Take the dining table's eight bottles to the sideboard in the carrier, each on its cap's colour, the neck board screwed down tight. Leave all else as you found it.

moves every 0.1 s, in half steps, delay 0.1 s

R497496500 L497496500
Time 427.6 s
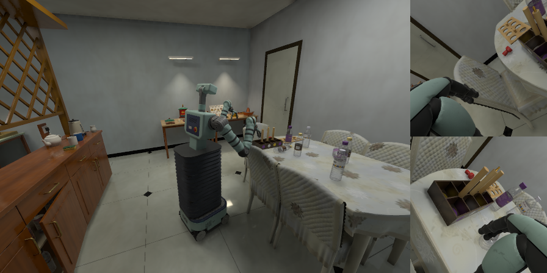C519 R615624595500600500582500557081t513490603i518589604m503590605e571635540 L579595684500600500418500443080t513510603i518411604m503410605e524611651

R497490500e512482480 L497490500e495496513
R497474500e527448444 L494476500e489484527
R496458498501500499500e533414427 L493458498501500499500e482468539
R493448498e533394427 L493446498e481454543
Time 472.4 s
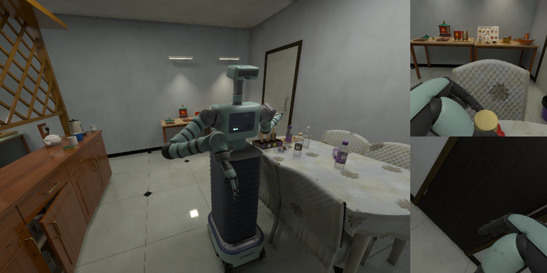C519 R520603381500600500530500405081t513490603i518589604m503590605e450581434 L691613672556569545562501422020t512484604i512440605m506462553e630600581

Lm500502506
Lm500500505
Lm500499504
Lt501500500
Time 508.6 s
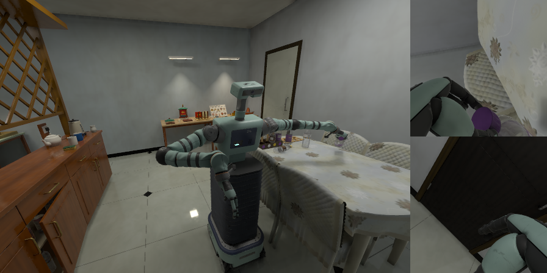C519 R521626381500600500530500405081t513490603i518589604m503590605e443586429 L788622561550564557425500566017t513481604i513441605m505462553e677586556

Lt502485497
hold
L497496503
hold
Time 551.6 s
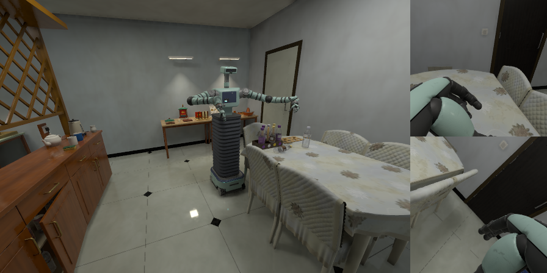C519 R537579604500600501532500405081t513490603i518589604m503590605e460537656 L719574641431565467457500590029t512490605i512433605m505464562e692549731

hold
R497500503 L496498501
R499506501e501508499 L496504501e497514497
R499516501e502518496 L499514501e497528494
R499526501e500528497 L499526501e499538496
R499532501e500534497 L499532501e500544497
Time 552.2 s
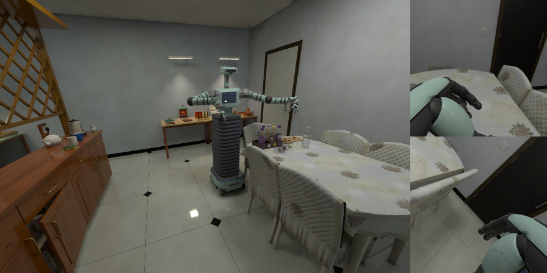C519 R537582604500600500532500405081t513490603i518589604m503590605e460539655 L719576641431565467457500590029t512490605i512433605m505464562e692552730

R499538501e500540497 L499538501e500550497
R499546501e502548496 L497546503e500556497
R499552501e502550496 L497550503e499556496
R499546501e502544496 L499544501500498500500e500550497
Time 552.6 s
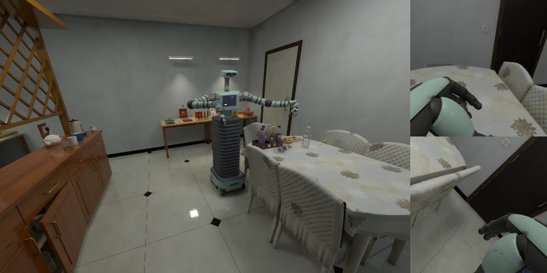C519 R537592604500600501532500405081t513490603i518589604m503590605e460548655 L719586641431565468457500590029t512490605i512433605m505464562e692563730

R499536501e500536494 L499534501e501542499
R497530503e500534494 L497530503e503538497
R497530503e500534494 L497530503e503538497
R499532501e502534493 L499532501e503538497
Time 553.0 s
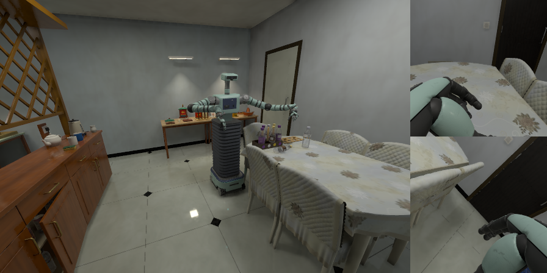C519 R537601604500600501532500405081t513490603i518589604m503590605e459557654 L719596640431565467456499590029t512490605i512433605m505464562e692574731

R499530501e502532493 L499530501e506538497
R499530501e500532492 L499530501e504540499
R499532501e500536492 L499532501e504542499
R499538501503500500500e500540492 L497536503501500501500e504544499
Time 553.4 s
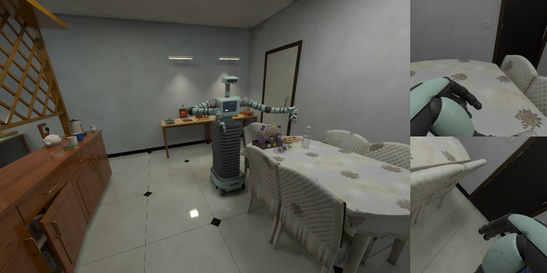C519 R537609604500600500532500405081t513490603i518589604m503590605e459564653 L720604640431565467456499590029t512490605i512433605m505464562e693582731

R499538501e500538492 L497536503e504544499
R499534501500500500500e499536493 L499534501e504544499
R497536503e499538493 L499536501e504544499
R497538503e499538493 L497536503e506544500
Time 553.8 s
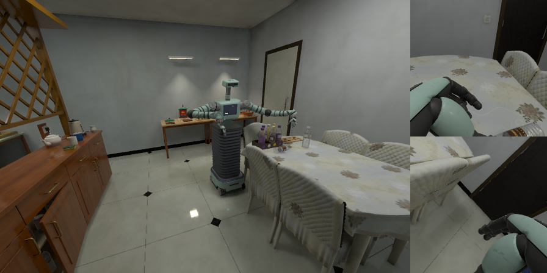C519 R537618604500600501532501405081t513490603i518589604m503590605e459572652 L719613640431564468456499590029t512490605i512433605m505464562e694592732

R499538501e500536492 L497534503e506544500
R500534503e500536492 L499534501e506542500
R499534501e500536492 L499534501e507542499
R499538501e500536492 L499536501e506546500
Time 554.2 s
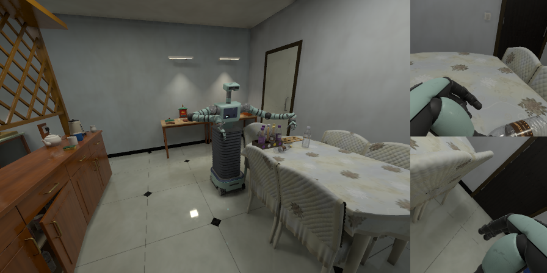C519 R537627604500600501532501405081t513490603i518589604m503590605e458580650 L719621640431564467456499590029t512490605i512433605m505464562e695602733

R499538501e499538490 L497538503e506548500
R499536501e499536490 L497536503e506546500
R499534501e499534490 L499532501e506542500
R499534501e499534490 L499532501e508542500
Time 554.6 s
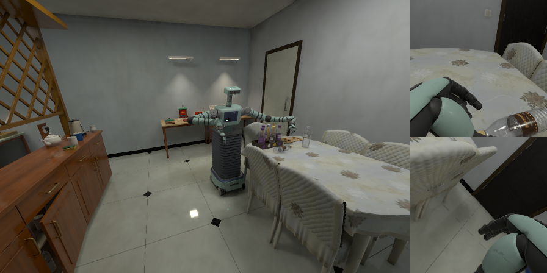C519 R537636604500600501532501405081t513490603i518589604m503590605e458588649 L719630640431564468456498590029t512490605i512433605m505464562e696612734

R497532503e497534491 L497530503e510542502
R497526503e497530491 L497524503e508540503
R497516503e499520493 L497514503497502500500e507530502
R497506503499500499500 L497504503e503518497
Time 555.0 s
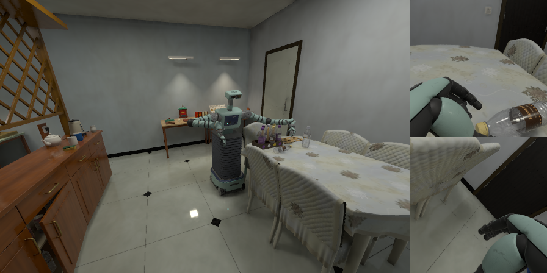C519 R537643604500600501532501405081t513490603i518589604m503590605e457594647 L719638640431565467456498590029t512490605i512433605m505464562e698621735

R500498503 L498498504
hold
hold
hold
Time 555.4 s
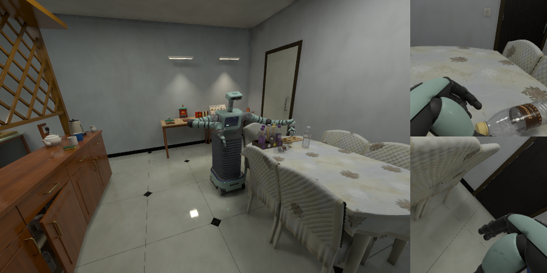C519 R537643604501600500532500405081t513490603i518589604m503590605e457595647 L719638641431564467457500590029t512490605i512433605m505464562e699623736

hold
L504510493
L512520486
L516532476
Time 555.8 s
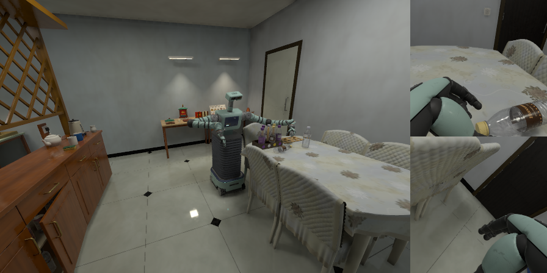C519 R537644604501600501532500405081t513490603i518589604m503590605e457595647 L720639640430564467457500590029t512490605i512433605m505464562e699624735

L521542469
L525544468
L522540471
R497498503 L515530478
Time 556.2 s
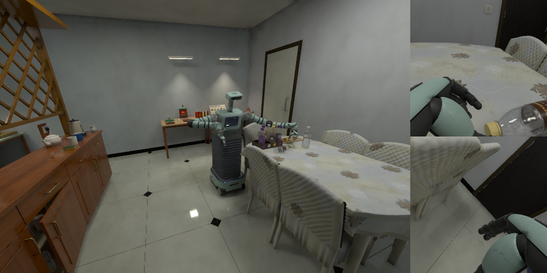C519 R537644604501600501532501405081t513490603i518589604m503590605e457595647 L725648634430564467457500591029t512490605i512433605m505464562e697626723

L510520485
L504510493
hold
hold
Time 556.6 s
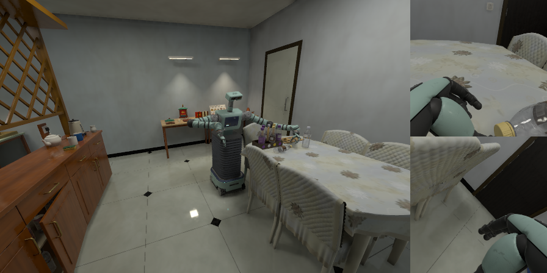C519 R537644604501600501532500405081t513490603i518589604m503590605e457595647 L728653630430564467457500590029t512490605i512433605m505464562e696626715

hold
L487508498
L476522492
L471530489
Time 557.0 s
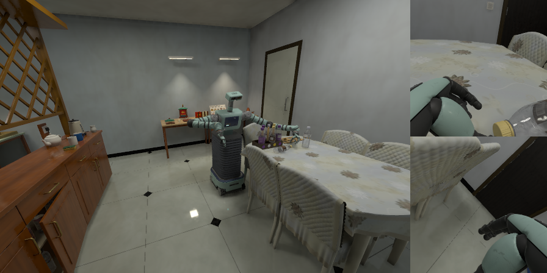C519 R537644604501600501532501405081t513490603i518589604m503590605e457595647 L725656629431564467457500590029t512490605i512433605m505464562e695628716

L469532491
L472528491
L479522492
L489512497
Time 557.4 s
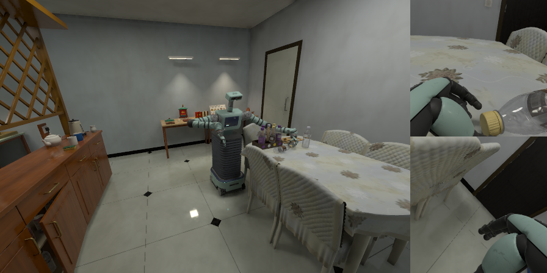C519 R537644604501600501532501405081t513490603i518589604m503590605e457595647 L720662626431564467457500590029t512490605i512433605m505464562e693632716

hold
hold
Lt500497500i500503500
Lt500495500i500505500
Li500505500
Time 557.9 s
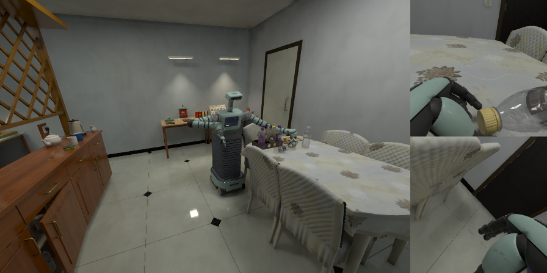C519 R537644604501600501532501405081t513490603i518589604m503590605e457595647 L720664626431564467457500590027t512488605i513434605m505464562e692633716

Lt500495500i500505500
Lt500495500i500505500
L497496503i500505500
Lt500496500i500505500
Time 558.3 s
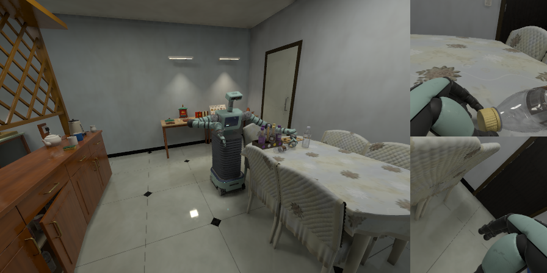C519 R537644604501600501532501405081t513490603i518589604m503590605e457595647 L720664626431564467457500590018t512482605i513440605m505464562e692633716

Lt500499500i500501500
Lt501493499i501506499m500500499
Lt501487497i502512497m500500497
Lt501483495i502516495
Li502516495m500500497
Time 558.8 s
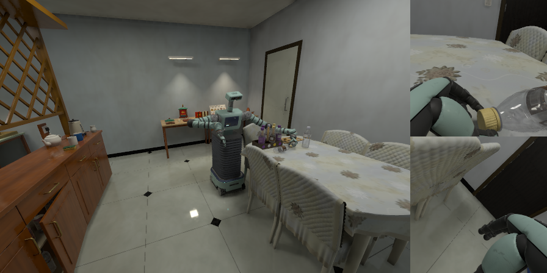C519 R537644604501600501532501405081t513490603i518589604m503590605e457595647 L719664626431564467457500590016t513481605i513442605m505464561e692633716

Lt501483496i502517495m500500497
hold
Lt502483496m500500497
L499494501
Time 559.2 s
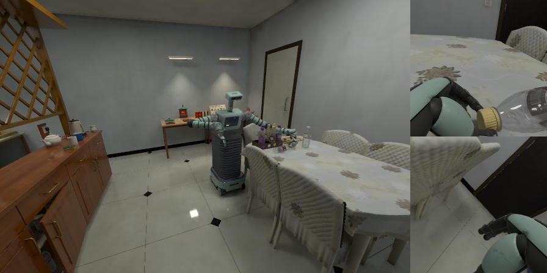C519 R537644604501600501532501405081t513490603i518589604m503590605e457595647 L719664626431564467457500590015t512480604i513443605m505463557e692633716

L494482500
L490468498m500500498
L490458498
L490454498499498499500
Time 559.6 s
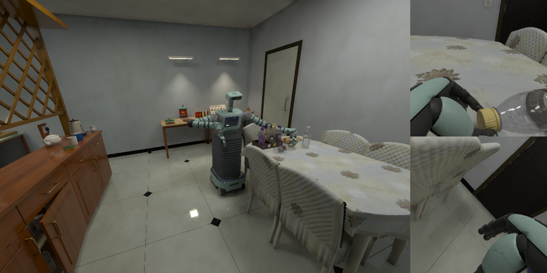C519 R537644604501600501532501405081t513490603i518589604m503590605e457595647 L719660625431564467457500590015t512480604i513443605m505463555e693632718

L486454497m500499498
L486454497
L485456495
L483456494
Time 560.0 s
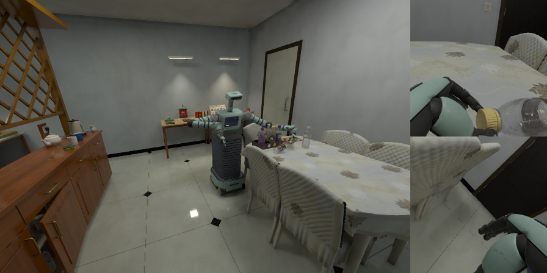C519 R537644604501600501532501405081t513490603i518589604m503590605e457595647 L716651624431565466456500590015t512480604i513443605m506463553e695629720

L479452492
L475448491
L478442491
L480438494
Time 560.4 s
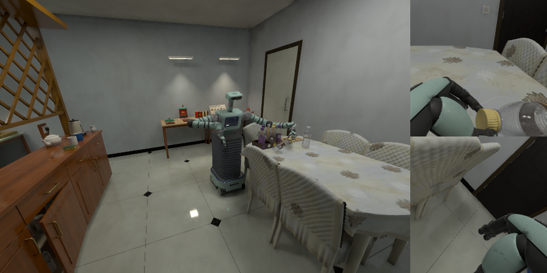C519 R537644604501600501532501405081t513490603i518589604m503590605e457595647 L712641622432565467456500590015t512480604i513443605m506462552e697626722

L486434497
L490432498
L494444500
L496460501
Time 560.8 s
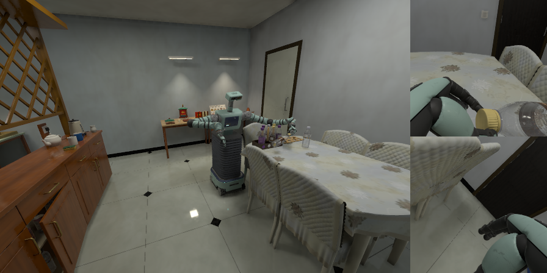C519 R537644604501600501532501405081t513490603i518589604m503590605e457595647 L709626621431565466456500590015t512480604i513443605m506462552e700618721

L499478501
hold
hold
hold
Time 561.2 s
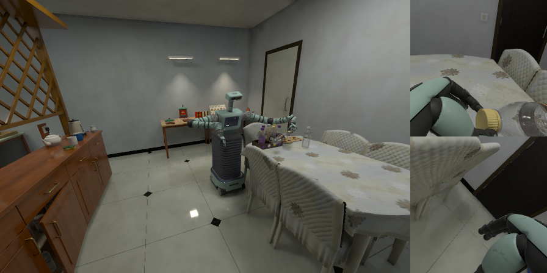C519 R537644604501600501532501405081t513490603i518589604m503590605e457595647 L709622621431564466456500590015t512480604i513443605m506462552e700617721

hold
L497496503
hold
hold
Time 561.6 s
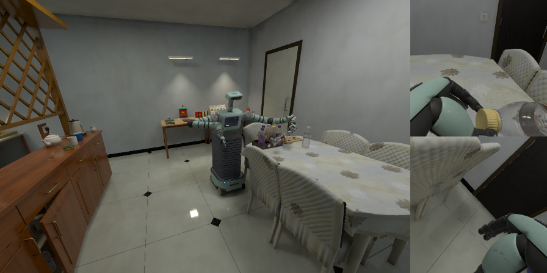C519 R537644604501600501532501405081t513490603i518589604m503590605e457595647 L709622621431564466456500590015t512480604i513443605m506462552e700617721

hold
L497484503503502492500
L497468503506502483500
L497456506509502475500
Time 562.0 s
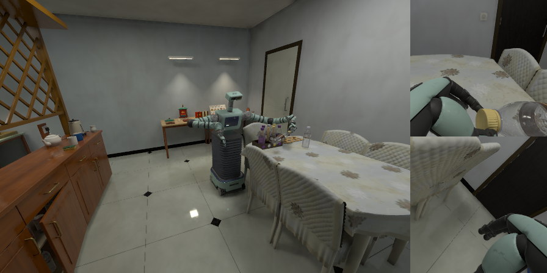C519 R537644604501600501532501405081t513490603i518589604m503590605e457595647 L709621621433566467457500590015t512480604i513443605m506462552e700616721

L497448506512502469500
L496448504514502465500
L496452504514504465500
L497456506514504465500
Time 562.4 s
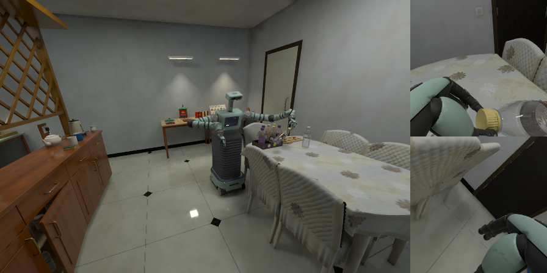C519 R537644604501600501532501405081t513490603i518589604m503590605e457595647 L709612622449582475458502591015t512480604i513443605m506462552e702606719

L498458507514502465500
L498464507512502466500
L498466507512504466500
L498470507514504465500
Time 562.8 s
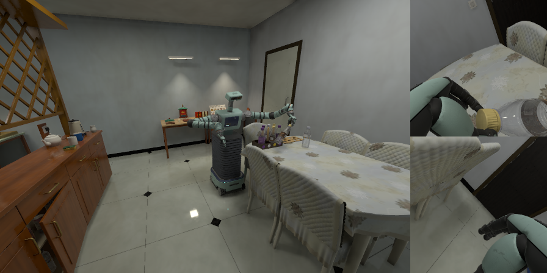C519 R537644604501600501532501405081t513490603i518589604m503590605e457595647 L709604623473595485461503592015t512480604i513443605m506462552e702597716

L497474506514502465500
L497476506512502466500
L497478506512504466500
L497482508514504465500
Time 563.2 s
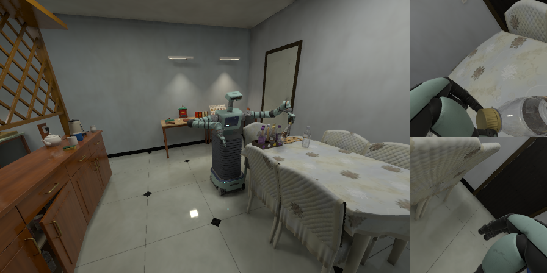C519 R537644604501600501532501405081t513490603i518589604m503590605e457595647 L710599624502600497465503593015t512480604i513443605m506462552e701590712

L496484507514502465500
L497486506512502466500
L496488507512504466500
L494490506514504465500
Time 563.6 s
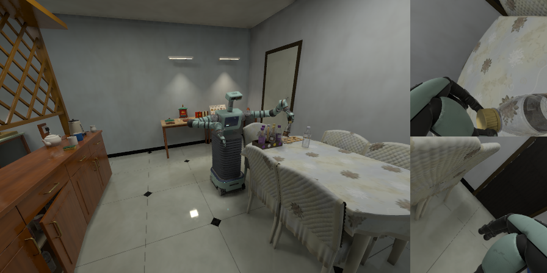C519 R537644604501600501532501405081t513490603i518589604m503590605e457595647 L711596626525597506467503594015t512480604i513443605m506462552e700588710

L494492506514502465500
L496494507512502466500
L496494507512502469500
L497494506509502475500
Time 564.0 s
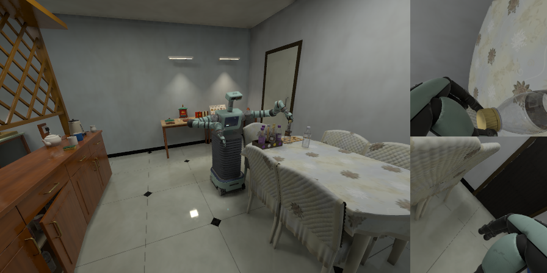C519 R537644604501600501532501405081t513490603i518589604m503590605e457595647 L711594627552584515470502595015t512480604i513443605m506462552e699587707

L497496503507502482500
L498498504504500490500
hold
hold
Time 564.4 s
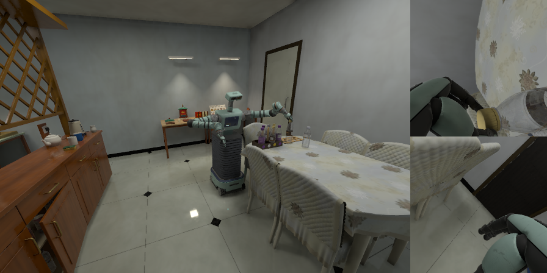C519 R537644604501600501532501405081t513490603i518589604m503590605e457595647 L711594627562576518471500596015t512480604i513443605m506462552e699587706

hold
L499496501
hold
hold
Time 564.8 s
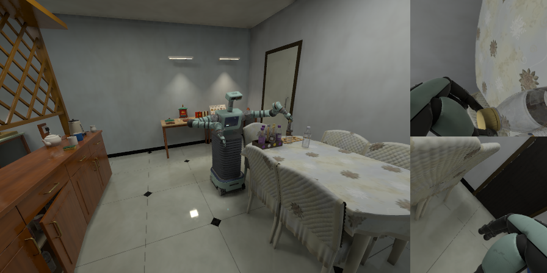C519 R537644604501600501532501405081t513490603i518589604m503590605e457595647 L711594627562576519471500596015t512480604i513443605m506462552e699587706

hold
hold
R500490503499500501500 L498490504
R500476503e503488500 L498474507e494484500
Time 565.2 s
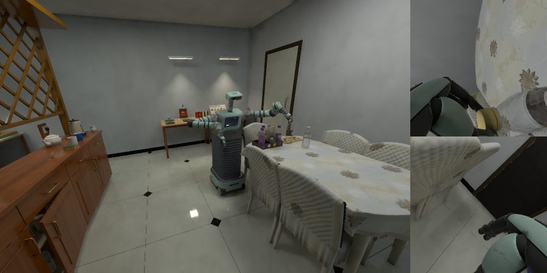C519 R537644604501600501532501405081t513490603i518589604m503590605e457595647 L711594627562576519471500596015t512480604i513443605m506462552e699587706

R500462503499500499500e503474506 L498460507e491466503
R497450506e501466507 L498450507497500500500e489452505
R497446506e504466504 L497446506e489454500
R499448501e506466503 L499448501e487460495
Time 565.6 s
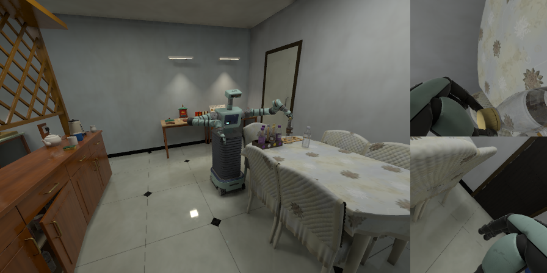C519 R537636605501600500532500405081t513490603i518589604m503590605e456589649 L711586628562577518471501596015t512480604i513443605m506462552e697580708

R500458500e506470503 L500458500e489464497
R501464499e506472503 L500462500e489464500
R500460500e504470504 L499460501e489462500
R498458504e504468504 L498458504e489460500
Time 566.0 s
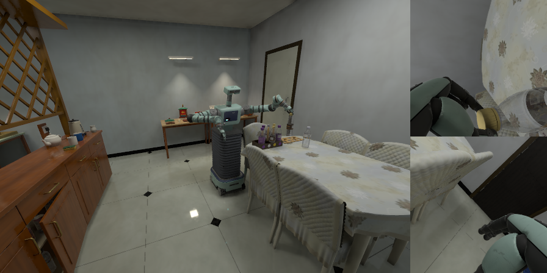C519 R537626604501600500532500405081t513490603i518589604m503590605e457581650 L710576628562577518471501596015t512480604i513443605m506462552e695570708

R498460504e504470504 L498460504e489464497
R499460501e506468503 L500460500e489464497
R500462500e506468503 L499464499e489466497
R501460501e506468503 L500462500e489466497
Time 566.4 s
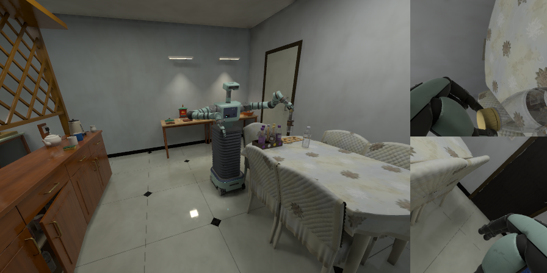C519 R536617605501600500532500405081t513490603i518589604m503590605e457573652 L710567628562577518471501596015t512480604i513443605m506462552e693561708

R500460500e506466503 L500460500e489464497
R499466501e506470503 L499466501501500499500e489470497
R500478503e506478503 L499480501e492478497
R501492501501500501500 L500492500t503483495e494494497
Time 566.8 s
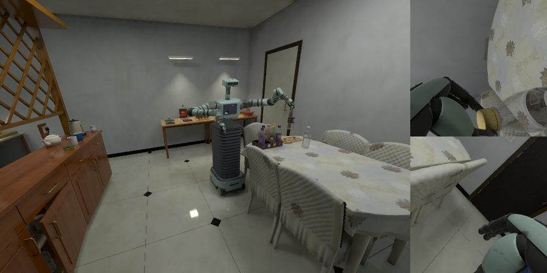C519 R537610604501600500532500405081t513490603i518589604m503590605e458565653 L710559628562576518471501596015t512480604i513443605m506462552e691554708

hold
R500498500500500500500
hold
L498494504
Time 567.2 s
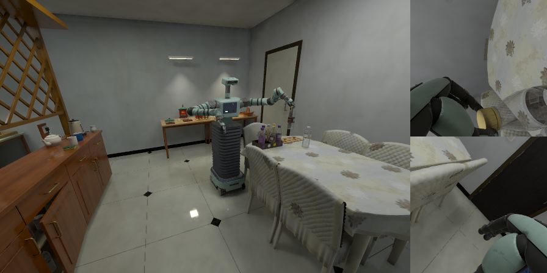C519 R537609604500600501532501405081t513490603i518589604m503590605e459564653 L711559627562576519471501596015t514480604i513443605m506462552e690553708

hold
L498492504
L498478504500500503500
L494462508501500504500
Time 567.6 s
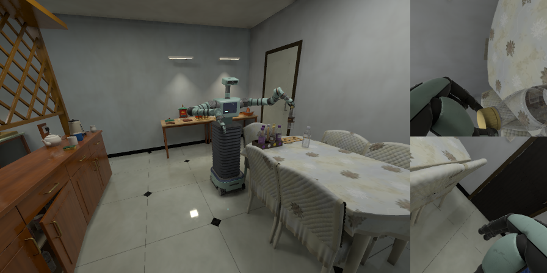C519 R537609604500600501532500405081t513490603i518589604m503590605e459564653 L711559627562576518471501596015t514480604i513443605m506462552e690553708

L478456526501500504500
L459458544500500503500
L435474551500500503500
L415488548t500483496
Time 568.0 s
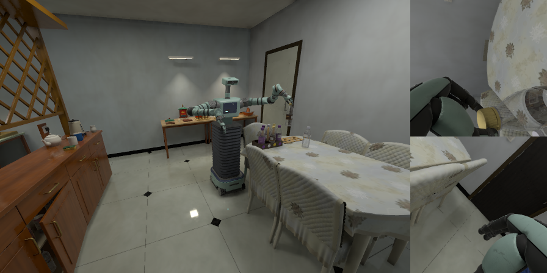C519 R537609604500600501532501405081t513490603i518589604m503590605e459564653 L706551632560578519471499596015t514480604i513443605m506462552e691549710

L407494542
L402496536501498501500
L400496532
L400496532e480426497
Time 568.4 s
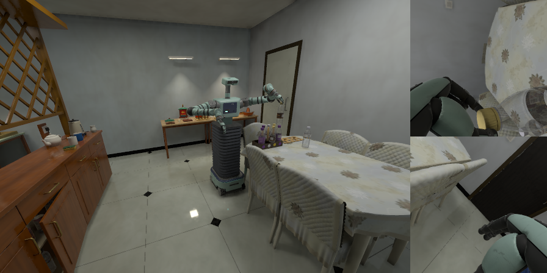C519 R537609604500600501532501405081t513490603i518589604m503590605e459564653 L686550641560578519471500596015t513480605i513443605m506462552e691543712

L400496534500498500500e475414499
R498496504 L402496536e465416492
L400496534500498503500e455416488
L402500533
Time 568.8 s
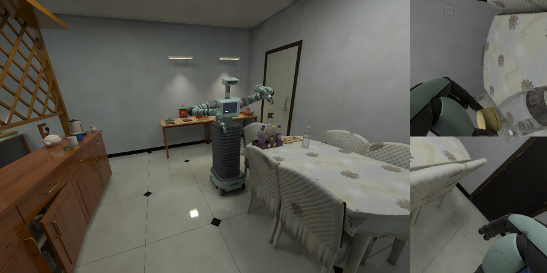C519 R537609604500600501532501405081t513490603i518589604m503590605e459564653 L664550647560577519470500595015t512480605i513443605m506462552e685526711

L406514532
L416532528501498501500e444448473
L440556521
L466572513
